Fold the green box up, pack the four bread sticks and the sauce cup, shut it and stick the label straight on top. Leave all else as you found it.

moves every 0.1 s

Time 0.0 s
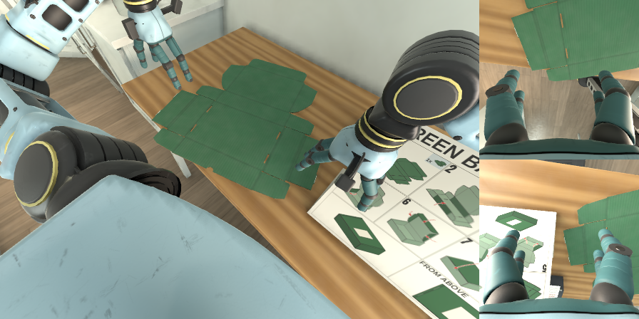C559 R549585290500600500422500563112t519434631i519566631m481566631r481434631e606540240 L455574360500600500578500437112t519566631i519434631m481434631r481566631e404552313 E539559

R500500498 L500499498
B500502500
B500506499
B500513498
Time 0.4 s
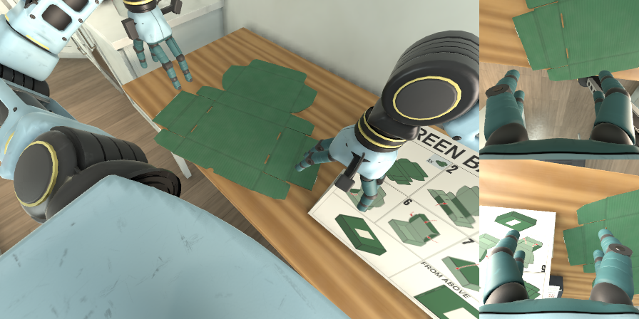C559 R548585290500600500422500563112t519434631i519566631m481566631r481434631e605540240 L455574360500600500578500437112t519566631i519434631m481434631r481566631e404552313 E539559

R499499500 L499500500 B499519498
B499526497
B499531496
B499537495
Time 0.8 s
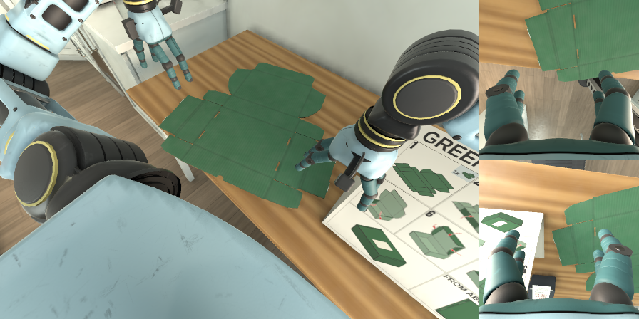C559 R549585290500600500422500563112t519434631i519566631m481566631r481434631e607540239 L455574360500600500578500437112t519566631i519434631m481434631r481566631e406552312 E539559

B499542495
B499547494
B499551493
B498554493
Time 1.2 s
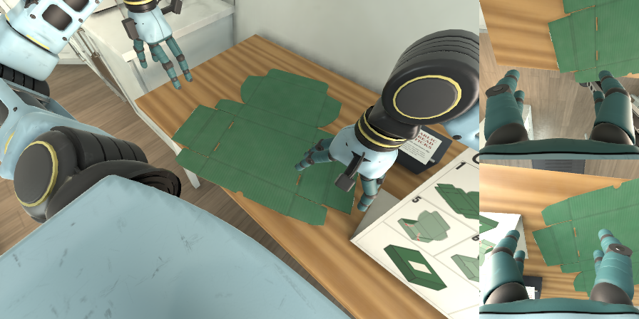C559 R549585290500600500422500563112t519434631i519566631m481566631r481434631e608540238 L455574360500600500578500437112t519566631i519434631m481434631r481566631e406552311 E539559

B498557493
B498560493
B499562492
B499563492
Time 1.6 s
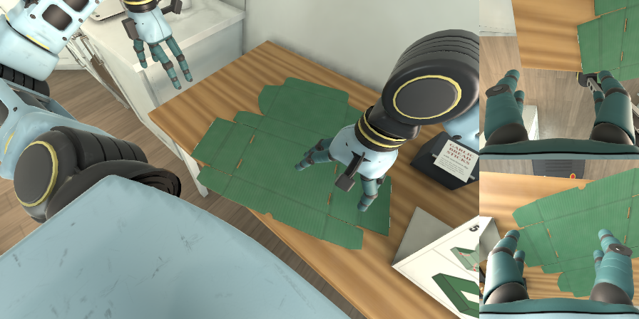C559 R549585290500600500422500563112t519434631i519566631m481566631r481434631e608540238 L455574360500600500578500437112t519566631i519434631m481434631r481566631e407552311 E539559

B498563492
B498563492
B498563492
B499561492
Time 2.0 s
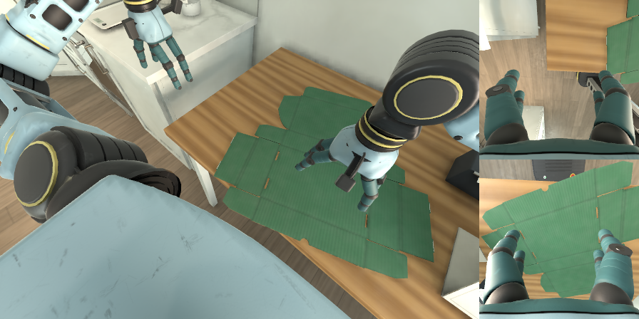C559 R549585290500600500422500563112t519434631i519566631m481566631r481434631e608540238 L455574360500600500578500437112t519566631i519434631m481434631r481566631e407552311 E539559

B499559493
B498557493
B498553493
B499549494
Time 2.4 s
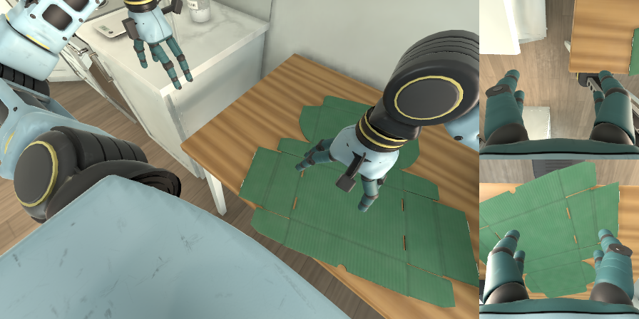C559 R549585290500600500422501563112t519434631i519566631m481566631r481434631e608540238 L455575360500600500578500437112t519566631i519434631m481434631r481566631e407552311 E539559

B499545495
B499540495
B499535495
B499530496
